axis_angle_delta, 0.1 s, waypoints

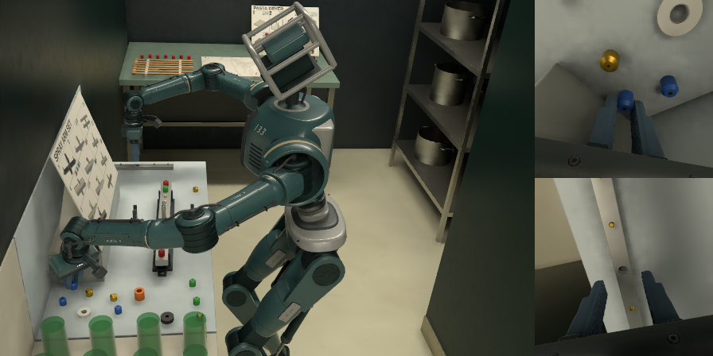R 504 -394 59, -1 0 -100, -1 100 0, 40. L 618 267 35, 20 -27 -94, 79 61 -1, 17. Base. Camera 311 1460 1043, -13 -86 -50, -99 12 6

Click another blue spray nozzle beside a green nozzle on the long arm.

right position: 0.0 0.0 0.0; rotation: -0.21 -0.34 0.92 0.8
left position: -3.7 0.1 3.8; rotation: 0.01 0.93 0.35 0.4; gripper: 0.0
base: -0.1 0.0 0.0
